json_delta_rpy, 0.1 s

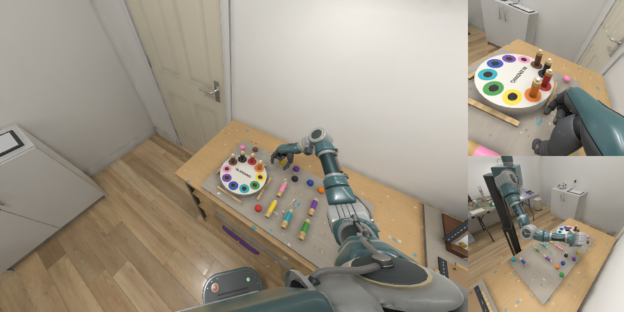R 530 -318 85, -22 23 -95, 72 70 1, 29, tips 15 16 125, 15 77 125, 6 43 74, -10 40 66, -21 39 59. Base. Camera 128 -20 716, 62 -11 -78, -19 -98 0

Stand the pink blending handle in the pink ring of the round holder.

{"arm": {"position": {"x": -15.6, "y": -7.5, "z": -4.3}, "rotation": {"roll": 2.3, "pitch": 2.2, "yaw": 0.3}}}
